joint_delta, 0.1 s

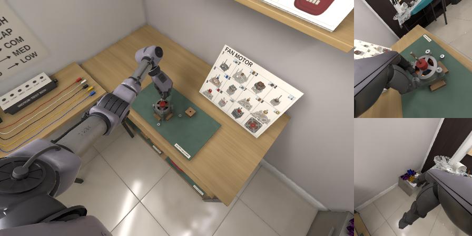R joints -3 7 135 -21 -100 67, 402 -362 246, 31 13 -94, 38 -92 0, 96, tips 15 -12 123, 26 105 124, 5 106 125, -16 106 122, -40 102 103. L joints 40 29 48 58 -101 -102, 522 442 103, 0 0 -100, -5 100 0, 0, tips 15 -36 124, 21 -57 125, 5 -44 69, -11 -40 61, -27 -38 56. Torso joints 480. Base. Head 43 63. Camera 206 43 833, 33 31 -89, 68 -73 0

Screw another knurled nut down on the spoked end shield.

L497501506502498504500t500499500i500501499m500500501r500500501l500500501 B500500500
